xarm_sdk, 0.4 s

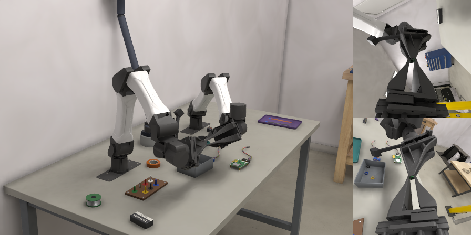R 393 -259 172, 39 86 -33, 83 -17 53, 13. L 397 -240 169, -2 -100 7, 52 -7 -85, 13. Camera 1037 -1504 720, -49 81 -31, 85 52 2
right.set_servo_cartesian([393.4, -259.3, 172.2, 122.3, -51.3, 129.3])
right.set_gripper_position(145)
left.set_servo_cartesian([397.2, -240.1, 169.1, -85.3, 31.5, -178.6])
left.set_gripper_position(145)

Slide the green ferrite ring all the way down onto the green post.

right.set_servo_cartesian([393.2, -259.4, 172.2, 122.2, -51.2, 129.3])
right.set_gripper_position(99)
left.set_servo_cartesian([397.1, -240.0, 168.6, -85.4, 31.5, -178.7])
left.set_gripper_position(315)
